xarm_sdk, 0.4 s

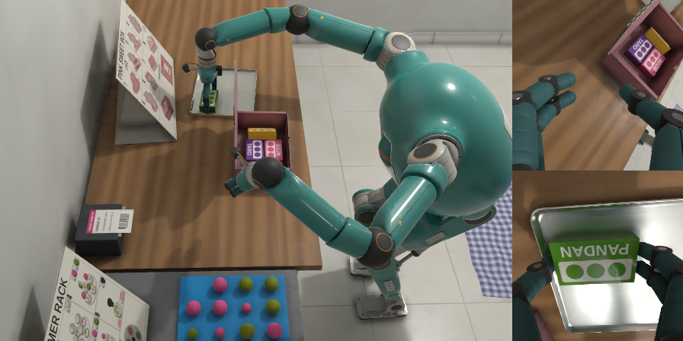R 688 -248 828, 0 -1 -100, -11 -99 1, 85, tips 0 -54 146, 12 48 147, -12 49 147. L 587 239 975, 20 -62 -76, -77 -58 27, 48, tips 0 33 145, 12 -31 146, -12 -32 147. Base. Camera 631 1228 2094, -5 -67 -74, -100 4 3
right.set_servo_cartesian([687.9, -248.5, 828.2, 179.7, 0.2, -6.4])
right.set_gripper_position(574)
right.move_thumb(0.0, -53.8, 145.7)
right.move_index(11.5, 48.4, 146.8)
right.move_middle(-11.5, 48.5, 147.0)
left.set_servo_cartesian([587.4, 238.7, 975.5, 160.5, -36.4, -41.5])
left.set_gripper_position(322)
left.move_thumb(0.0, 33.1, 145.4)
left.move_index(11.5, -31.5, 146.3)
left.move_middle(-11.5, -32.2, 146.5)
base.move(0.0, 0.0, 0.0)

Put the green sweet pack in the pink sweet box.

right.set_servo_cartesian([683.9, -249.8, 862.4, 179.6, 0.2, -5.7])
right.set_gripper_position(461)
right.move_thumb(0.0, -42.2, 145.8)
right.move_index(11.5, 40.4, 146.8)
right.move_middle(-11.5, 40.5, 147.0)
left.set_servo_cartesian([587.4, 238.7, 975.4, 160.5, -36.4, -41.5])
left.set_gripper_position(323)
left.move_thumb(0.0, 33.2, 145.4)
left.move_index(11.5, -31.6, 146.2)
left.move_middle(-11.5, -32.3, 146.4)
base.move(0.1, 0.0, 0.0)
